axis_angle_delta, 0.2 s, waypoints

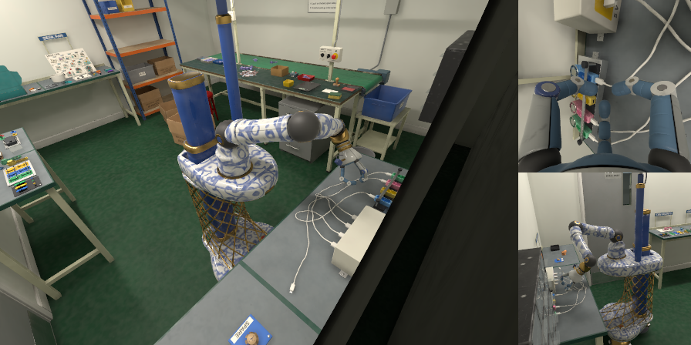R 511 276 97, 67 -23 -71, -62 36 -70, 24, tips 0 -20 131, 17 10 131, -17 10 131. Base. Camera 724 -497 759, -56 54 -63, 73 68 -7

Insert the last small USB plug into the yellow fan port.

position: -0.1 -5.5 0.2; rotation: -0.14 -0.03 -0.99 8.6; gripper: 0.2; thumb: 0.0 0.5 -0.3; index: -0.7 -0.4 -0.4; middle: 0.7 -0.4 -0.4
base: 0.0 0.0 0.0
